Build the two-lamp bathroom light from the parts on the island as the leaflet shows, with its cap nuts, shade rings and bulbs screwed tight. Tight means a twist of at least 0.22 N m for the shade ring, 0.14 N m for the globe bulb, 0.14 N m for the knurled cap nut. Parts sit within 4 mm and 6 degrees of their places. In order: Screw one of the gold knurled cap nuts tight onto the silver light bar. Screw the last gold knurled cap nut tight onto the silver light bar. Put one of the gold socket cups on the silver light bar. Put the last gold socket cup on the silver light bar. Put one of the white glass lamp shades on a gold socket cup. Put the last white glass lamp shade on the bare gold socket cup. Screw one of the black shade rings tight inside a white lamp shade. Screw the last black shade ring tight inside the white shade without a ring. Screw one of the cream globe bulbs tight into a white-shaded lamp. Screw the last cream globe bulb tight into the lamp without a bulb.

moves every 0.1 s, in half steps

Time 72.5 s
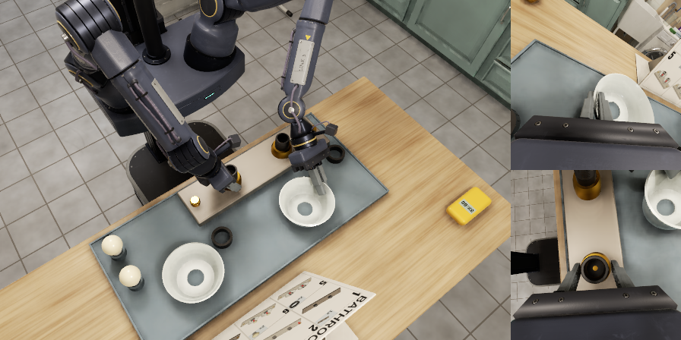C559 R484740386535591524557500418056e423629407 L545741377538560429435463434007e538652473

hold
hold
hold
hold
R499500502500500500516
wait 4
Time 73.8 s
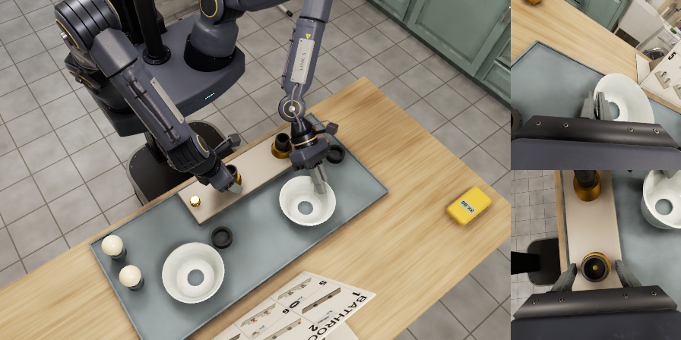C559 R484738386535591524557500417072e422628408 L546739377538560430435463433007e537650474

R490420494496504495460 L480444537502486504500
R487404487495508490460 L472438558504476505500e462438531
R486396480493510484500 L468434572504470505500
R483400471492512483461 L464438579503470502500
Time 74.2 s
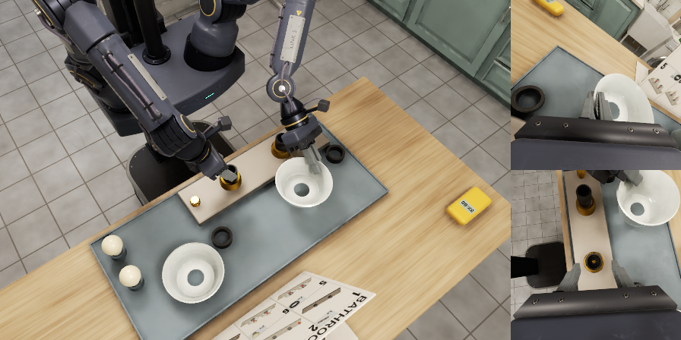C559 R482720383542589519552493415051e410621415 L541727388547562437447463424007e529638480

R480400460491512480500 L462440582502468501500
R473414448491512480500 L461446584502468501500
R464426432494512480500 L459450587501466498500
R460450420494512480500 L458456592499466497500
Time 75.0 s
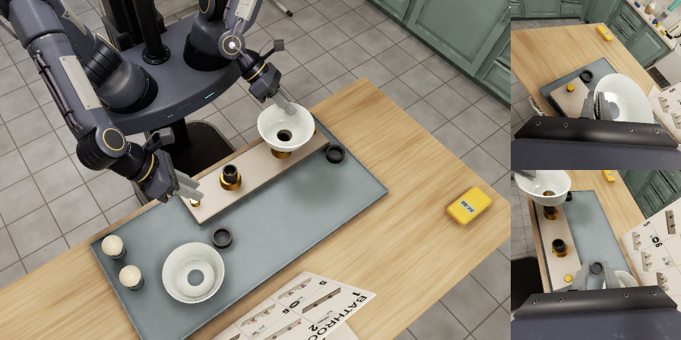C559 R468703354568573500531472409026e394620413 L525713422570561462482463409007e514623492

R476582443494512480500 L490528524498488499500
R483586462494510480500 L497522510498494499500
R488582477494510482500 L497512505
R494564487495508485500 L498504503
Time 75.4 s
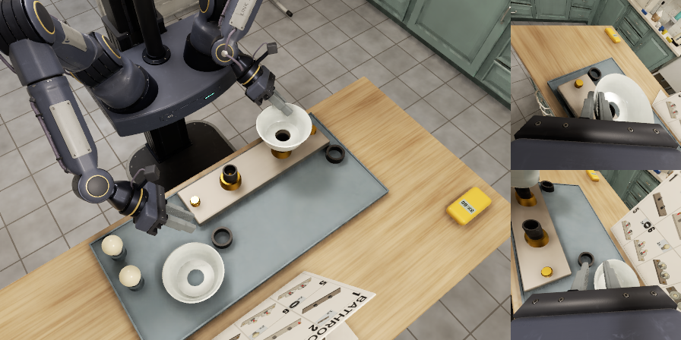C559 R464720344577563492520465409026e394628400 L523718425573560466488463408007e514625486

R499540497
R501520503498502496500 L501498503500498500500
R501508503 L501498503
hold
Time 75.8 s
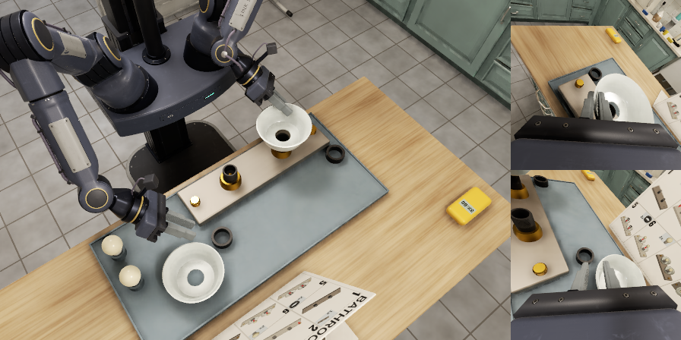C559 R464726344580559489516462409026e393632395 L523718425573560467489463408007e514625485

R501500503
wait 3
R499498502
hold
hold
R500516496 L499510502
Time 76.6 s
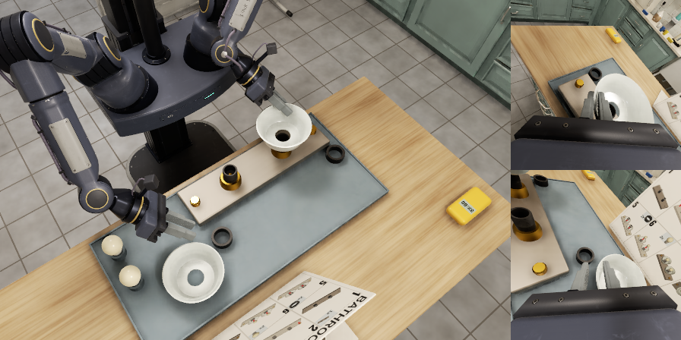C559 R464727344580560489516462409026e393632395 L523718425573560467488463408007e514625485

R501536487 L500522504e513516475
R501550479e520536463 L501536503
R501552479 L499542502
R503544483 L499538502
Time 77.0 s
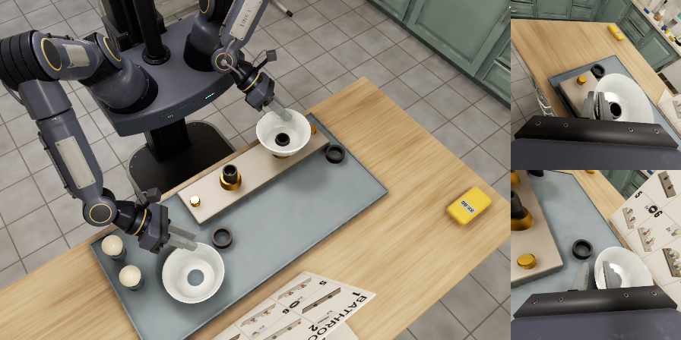C559 R465736340580560490516462409026e397638389 L524725425573560467489463408007e516629479

R503536488500500500500 L498532503
R501520494 L500518504
hold
R499498502
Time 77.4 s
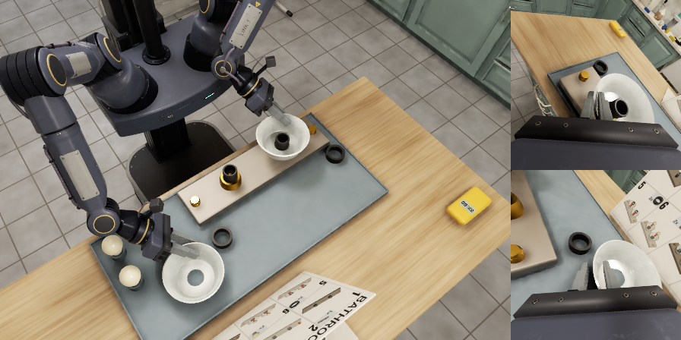C559 R465741338580560490516463409026e398642385 L523729425573559466488462408007e517632474

R499498502500500500474
hold
hold
hold
hold
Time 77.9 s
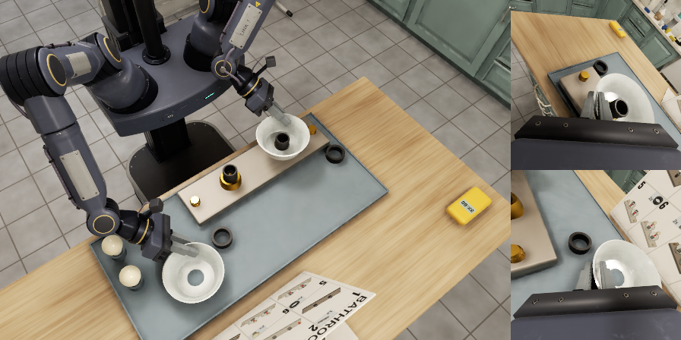C559 R465741338580559490516463409008e398642385 L523729425573559466488462408007e517632474

hold
hold
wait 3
L501502503500500500519
hold
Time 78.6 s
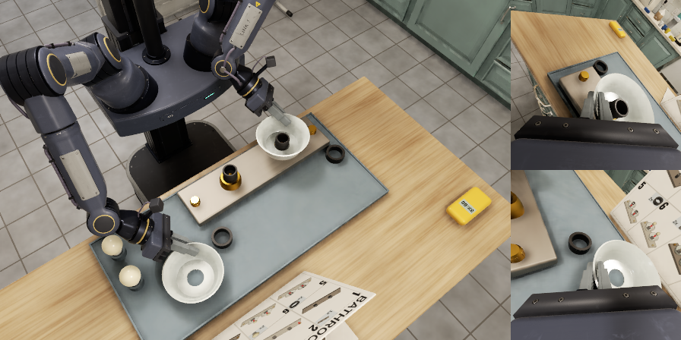C559 R465741338580560490517462409007e398642385 L523729425573559466489462408007e517632474

hold
L501500503503500499500
hold
hold
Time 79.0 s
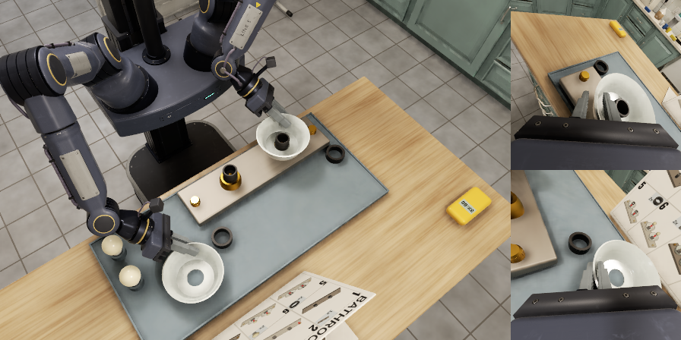C559 R465741338580560490517462409007e398642385 L524729425573560467488463408026e517632474

R500490504 L499490506
R501472510 L500474512
R506450525500494500500 L504450521497496505540
R510438548499488502500 L508430529491490515540
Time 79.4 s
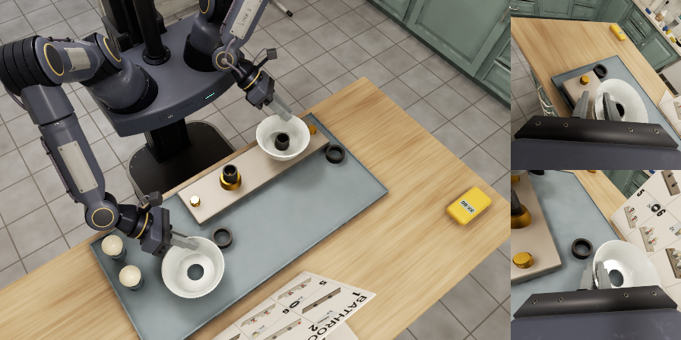C559 R466735341580560492519463409007e397639388 L524722428572561467491461408026e516628481

R515436575499482502500 L520426524482476529540
R519442589499480502500 L535440507475462545537
R522450595499480502500 L556460485470446557500
R522456598499480502500 L570482465469434563500
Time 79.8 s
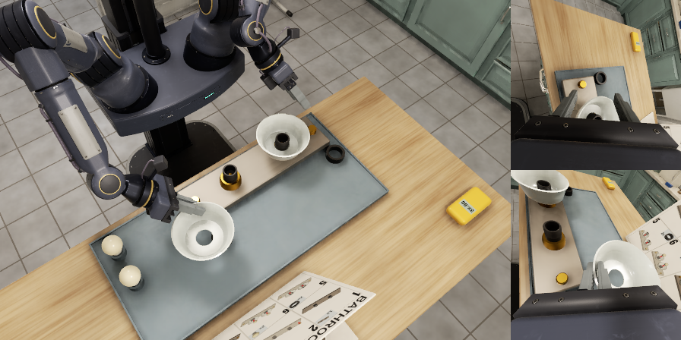C559 R469723359579561503531463413007e395629399 L533711428558578475534449421069e513621504

R522460602500478500500 L579504454469424566500
R522464602500478500500 L578522449476420563500
R519470603501480498500 L570538451484416558500
R521474604501480498500 L563552454489412557500e573566430
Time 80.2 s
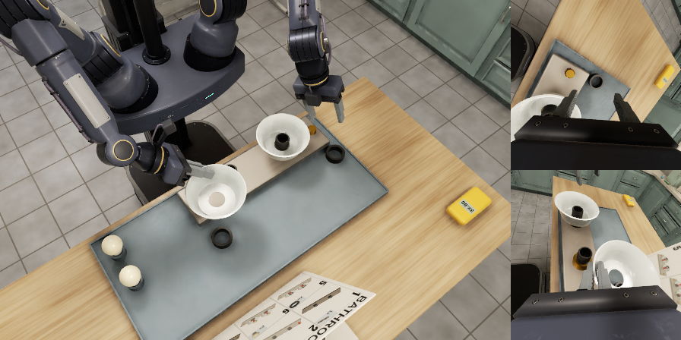C559 R474717381578561515544463418007e392623408 L549717417529595488589468467069e523627497

R521480604499480497500 L553566459496412553500
R519492596499480497500 L538572469502418546500
R513502576500484496500 L521564480507434535500
R507512546501490498500 L508546491506458520500
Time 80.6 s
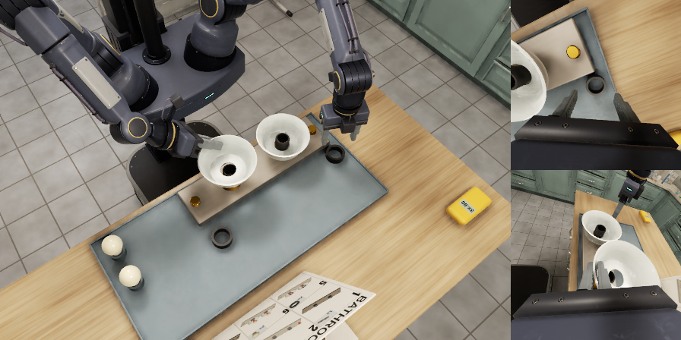C559 R478716398577560524553463424007e390621412 L556731411502600499598498520069e535642483

R503514523 L501526498504478509500
R499508509 L499512502
R498504503 L499504502500498500500
hold
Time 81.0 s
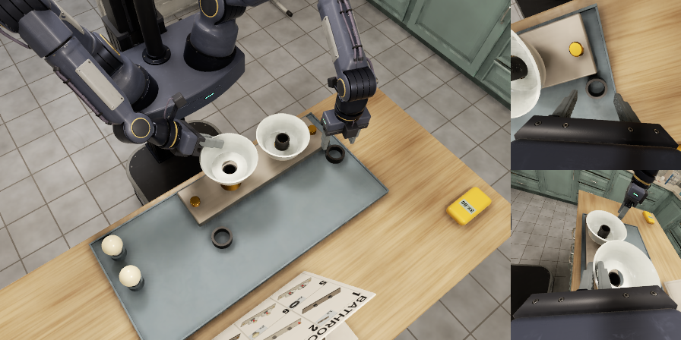C559 R478718400576560525554463425007e392621411 L556734411500600500597500526069e537645481

hold
R499498502 L499498502
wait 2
R500508500 L499514502
R500522500 L502532501
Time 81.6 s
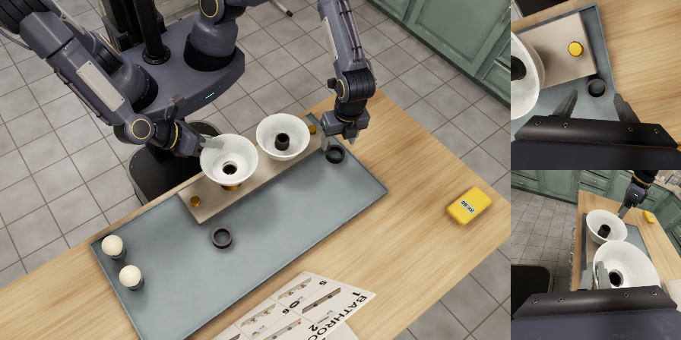C559 R478719400576560525554463425007e392622410 L556735411500600500597500526069e537645480

R500536500 L502544501
R500540500 L500544500
R497538501 L499540502
R497530501 L499530502
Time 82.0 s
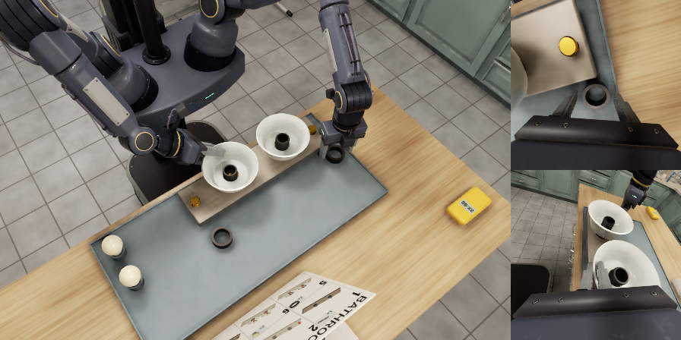C559 R478728400576560525554463424007e396625404 L557745411500600500597500526069e539649478

R499518502 L499516502
R499504502 L499504502
hold
L499498502500500500477
hold
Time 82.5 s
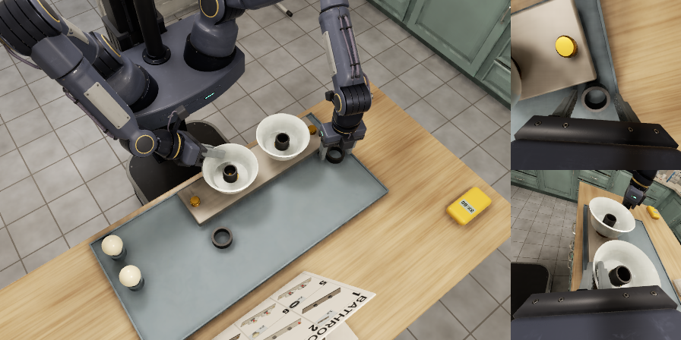C559 R478729400576560525554462425007e397627402 L557747411500600500597500526069e539650477

hold
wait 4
L499498502500500500492
hold
hold
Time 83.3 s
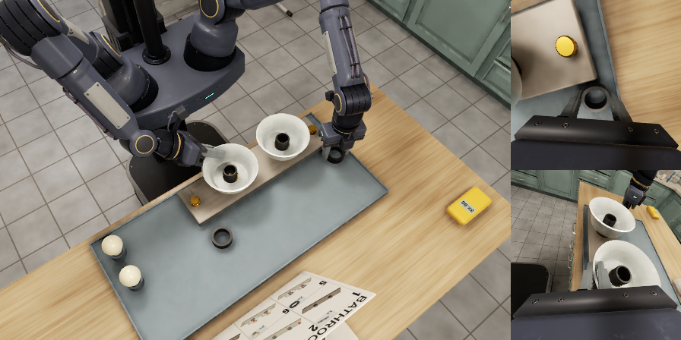C559 R478729400576560525554462425007e397627402 L557746411500600500597500526051e539650477

R499500502501500498519
hold
hold
hold
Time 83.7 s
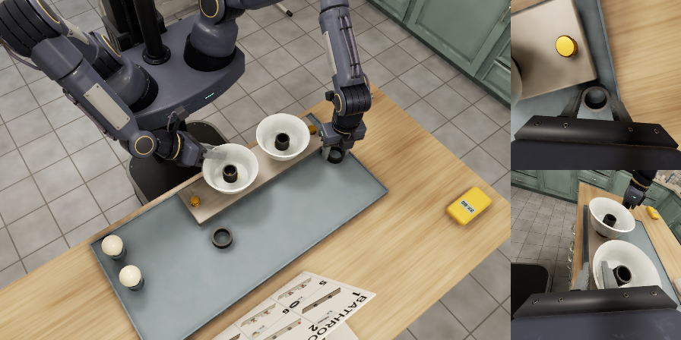C559 R478729400577559525554462425026e397627402 L557746411500600500597500526051e539650477

hold
hold
R497492505 L499488502500494500500
R492476509 L499470502500486500500
R490462513 L495452501500466500500
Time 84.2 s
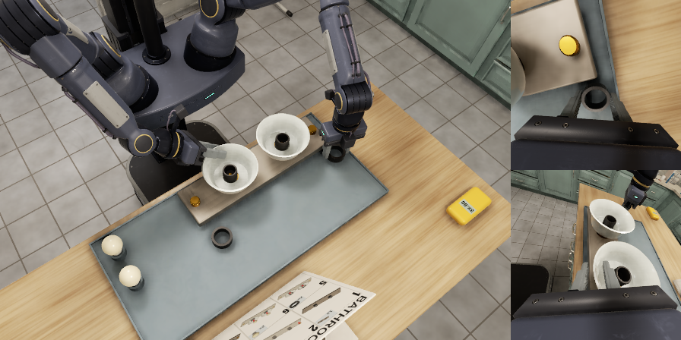C559 R478727400577559525554462425026e395626403 L557744411500600500595500530051e538649478

R488454516 L490438501500436500500e479468508
R487458506503504502540 L486434501500414500500e473464507
R489462484507514504540 L480434502500402500500e466460505
R488466455513528506540 L471438501500402500500e465460504
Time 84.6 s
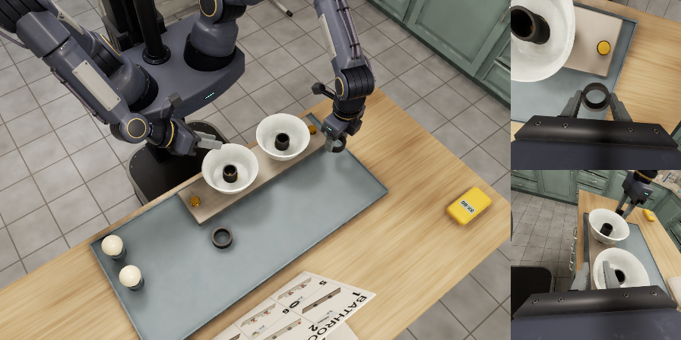C559 R476719401577560523551465422026e390621412 L554731411500600500565500576051e533641480

R484468427521544508540 L464442502500404500500
R482470410525554508536 L457450502500408500500
R481470400527560505500 L452454501500408500500
R482476402528558501500 L449464504500412500500
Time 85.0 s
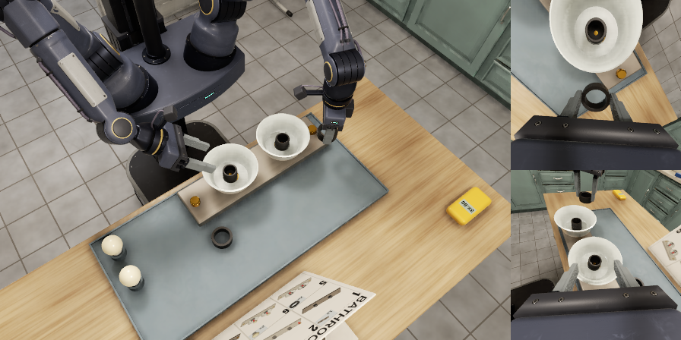C559 R472712383579561505520482404067e386619416 L546720411500600500502500600051e524633481

R483484405528556496500 L444470503500412500500
R487492422522546495500 L442478502500414500500
R490502443515532495500 L441484501499414502500
R493506470508518498500 L442494502499416502500
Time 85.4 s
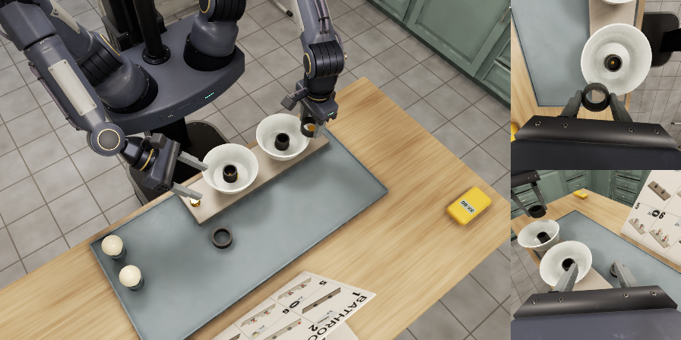C559 R470711366580560489488498401067e387620414 L534716411500600500443500582051e516627481

R497504489504508498500 L440500503500414500500e469486497
L440510503500412500500
R500498504 L446520504500414500500
L457526505500426500500
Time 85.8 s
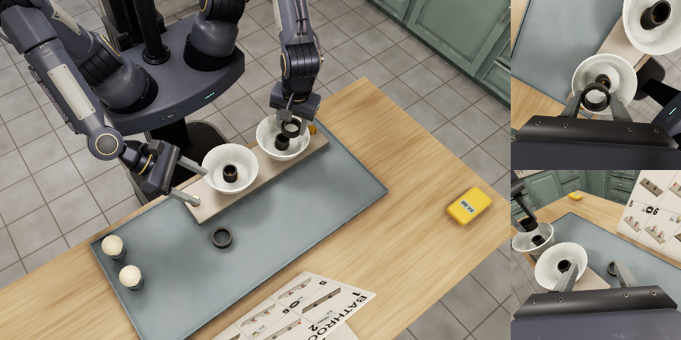C559 R469711364580559487484500401067e387620414 L522718411500600500406500533051e509624480

L475528503500448500500
L487522502500468500500
L495512501500484500500
hold
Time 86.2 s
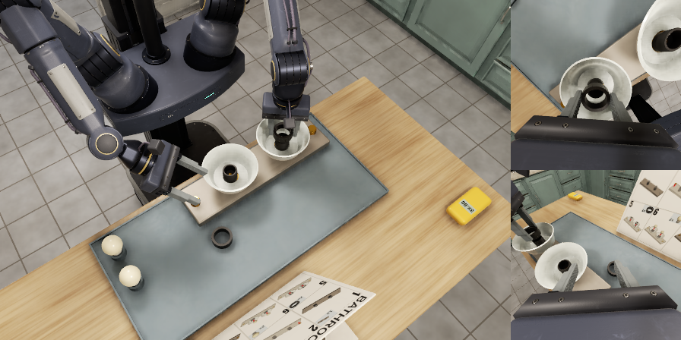C559 R469711364580559487484500401067e387620414 L518722411500600500400500507051e506624478

hold
hold
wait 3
L502510501
L502522501
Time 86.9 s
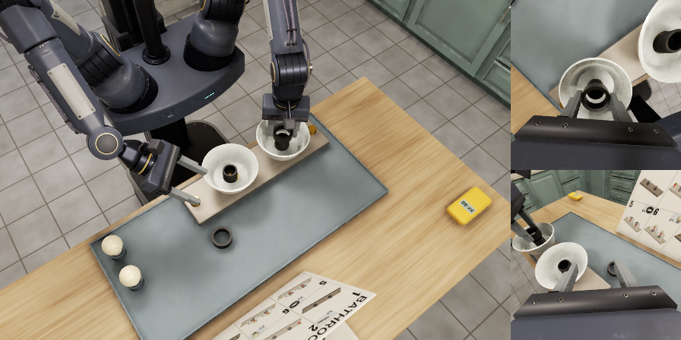C559 R469711365580559487484500401067e387620414 L518724411500600500400500506051e506624477

L502532501e492506479
L502532501e484506476
L499528502e485506479
L500524504e492506483
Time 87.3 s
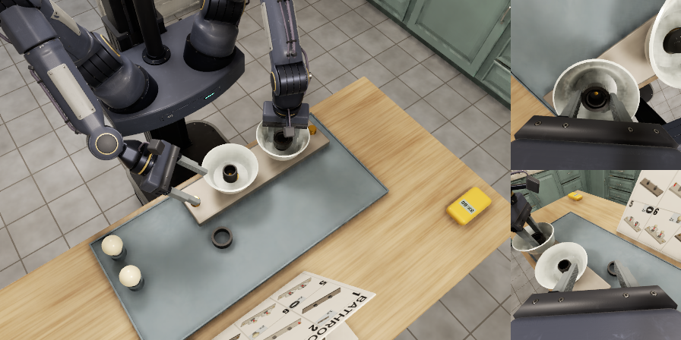C559 R469711364580559487484500401067e387620414 L518730411500600500400500507051e504625473

R499498502 L499514502e496502488
Le499502495
hold
hold
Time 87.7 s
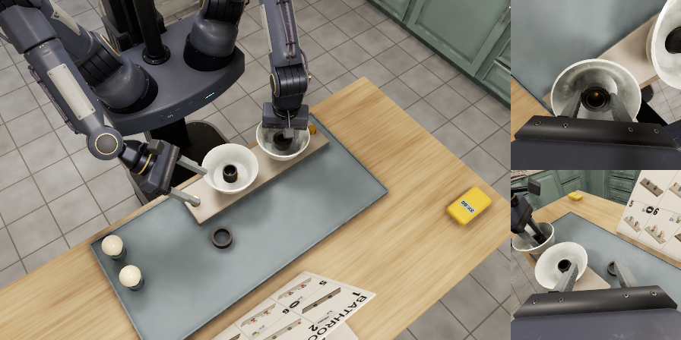C559 R469711364580559487484500401067e387620414 L518731411500600500400500507051e503626472

L499502502500532500500
L499502502500568500500
L499502502500594500500
L497502501500608500500
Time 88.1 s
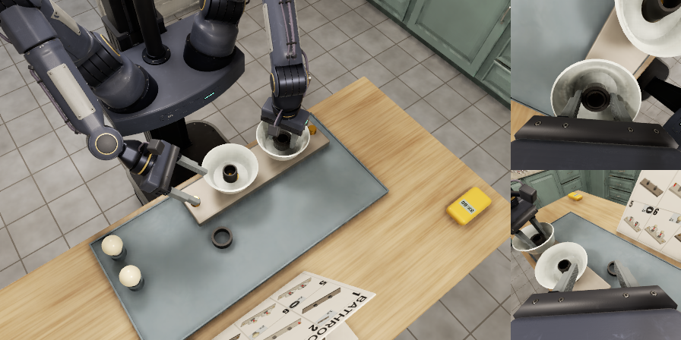C559 R469711364580559487484500401067e387620414 L518731411500600500411500545051e506626473

L497502501500616500500
L497502501500618500500
L496502502499620502500
L496502502499618502500e538514511
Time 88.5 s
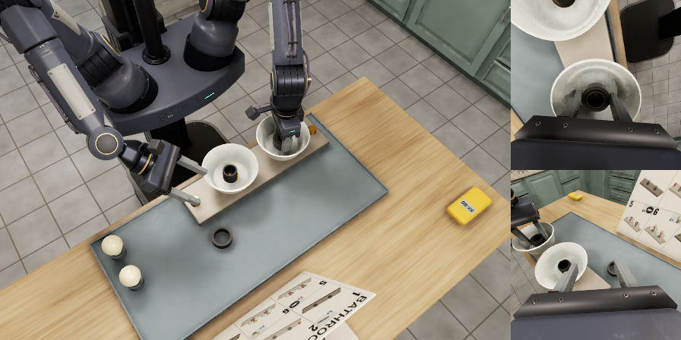C559 R469711364580559487484500401067e387620414 L518731411500600500484500599051e512628476

L496502502500616500500
L496500502500616500500
L495500504500616500500
L495500504500618500500
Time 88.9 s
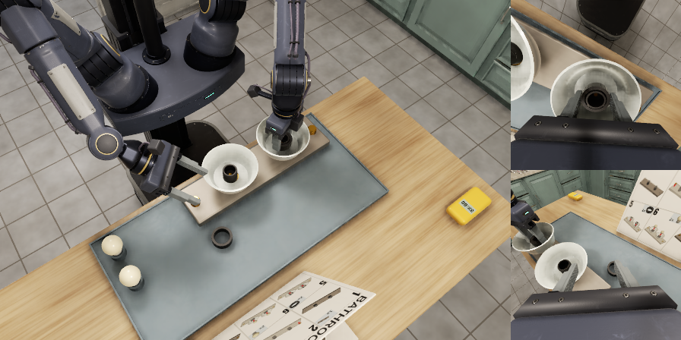C559 R469711364580559487484500401067e387620414 L518731411500600500562500578051e519630478

L495500504500618500500
L497500505502616501500e535522507
L497500505502616501500
L497498505500618500500
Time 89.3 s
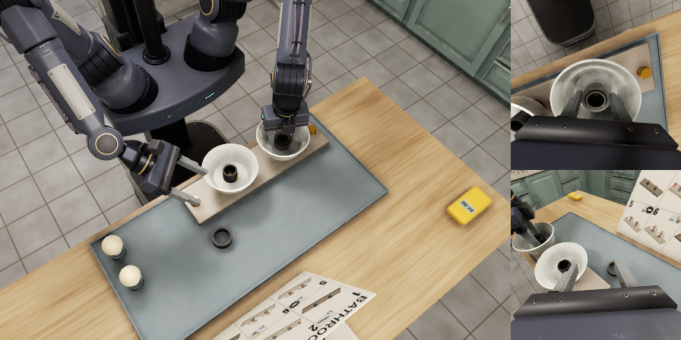C559 R469711364580559487484500401067e387620414 L518731411500600500600500507051e525634480

L497498505500618500500
L497498505501616498500
L499498506501618498500
L499498506501616498500e530526504
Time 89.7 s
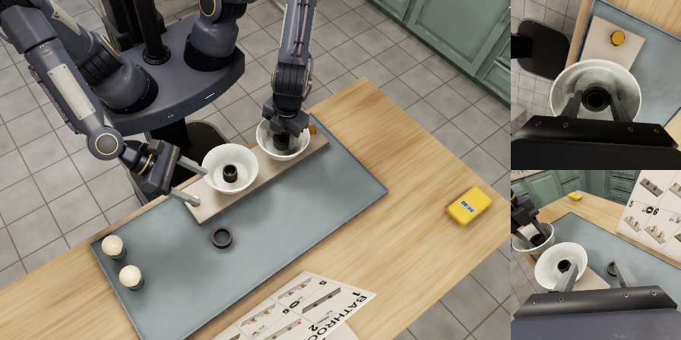C559 R469711364580559487484500401067e387620414 L519732411500600500572500431051e530638481

L499498506501616498500
L500498504500616500500
L500498504500618500500
L500498504500618500500
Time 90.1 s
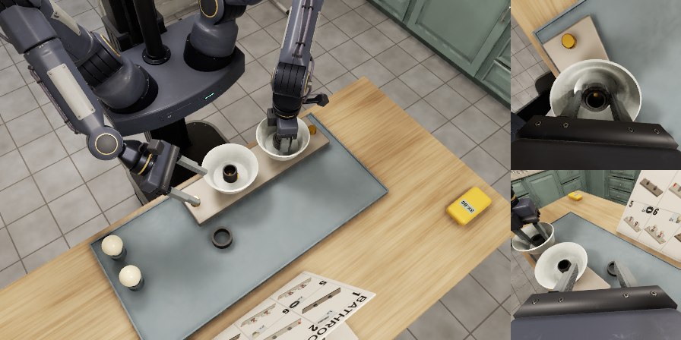C559 R469711364580559487484500401067e387620414 L519732411500600500498500400051e535643482

L500498504500616500500
L501498503500618500500e527532502
L501498503500614500500
L501498503500616500500
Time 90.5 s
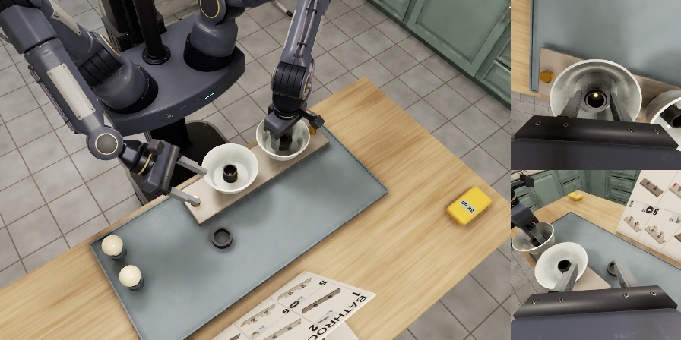C559 R469711364580559487484500401067e387620414 L519732411500600500424500435051e540648482

L501498503500618500500
L499498502500614500500e521530501
L499498502500604500500
L499498502500584500514
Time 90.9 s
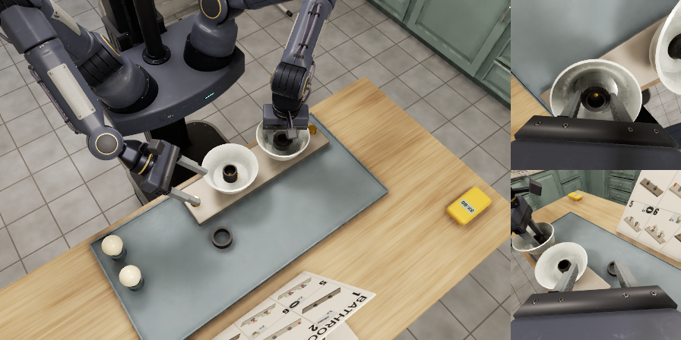C559 R469711364580559487484500401067e387620414 L518732411500600500400500507051e544654483

L499498502500550500509
hold
hold
hold
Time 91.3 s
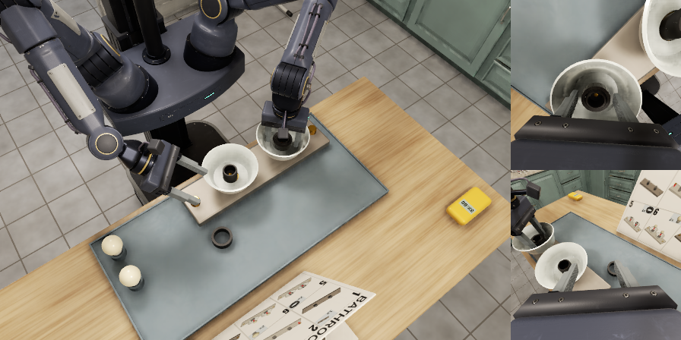C559 R469711364580559487484500401067e387620414 L518732411500600500402500522065e545655483

hold
hold
hold
L499498502498496499500
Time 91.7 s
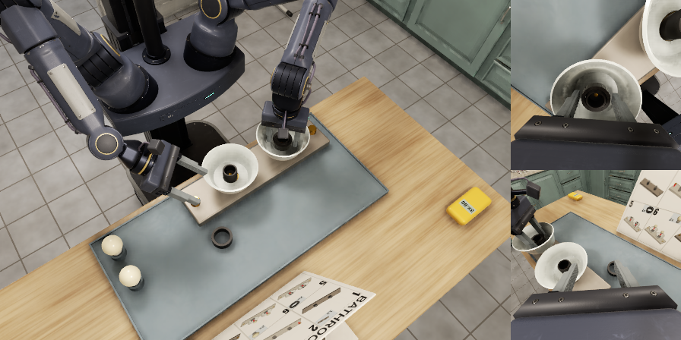C559 R469711364580559487484500401067e387620414 L518732411500600500402500522060e545655482

L501498503498466499500e499498502
L501498503500432500500
L501500503500406500500
L501498503500392500500
